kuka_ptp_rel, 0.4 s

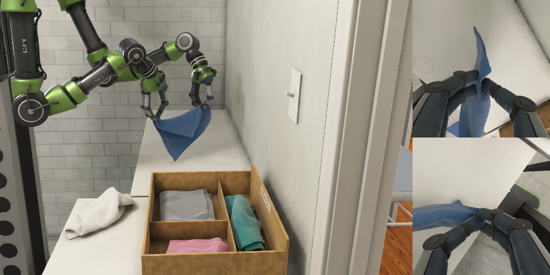R joints -17 -9 132 12 -82 164, 420 -92 204, 3 2 -100, -82 -58 -4, 0, tips 0 -8 144, 12 4 146, -12 4 146. L joints -14 17 100 20 -81 153, 587 60 200, 0 -1 -100, 71 -70 1, 0, tips 0 7 146, 12 -11 147, -12 -10 146. Torso joints 727. Base. Camera 494 -1484 602, 7 94 -32, 100 -7 1

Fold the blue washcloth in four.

R: PTP_REL {A1 -9.08, A2 3.44, A3 -0.22, A4 -1.51, A5 -2.94, A6 2.54}
R: GRIP(0.6)
L: PTP_REL {A1 5.97, A2 -1.00, A3 4.86, A4 3.59, A5 -6.02, A6 -4.30}
L: GRIP(0.0)
